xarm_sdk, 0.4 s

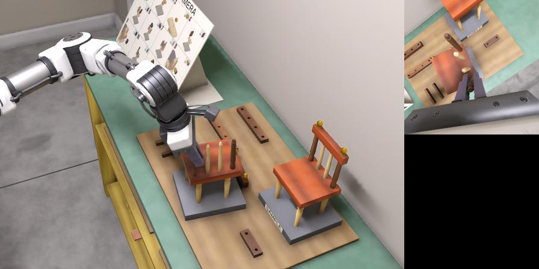R 727 -218 197, 34 -15 -93, -40 -92 1, 10. Base. Camera 397 -910 1020, 32 64 -70, 91 -42 2
arm.set_servo_cartesian([727.2, -218.5, 196.7, 179.6, -21.7, -23.3])
arm.set_gripper_position(81)
base.move(0.0, 0.0, 0.0)

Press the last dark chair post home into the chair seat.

arm.set_servo_cartesian([728.9, -218.9, 177.3, 179.6, -20.7, -23.3])
arm.set_gripper_position(0)
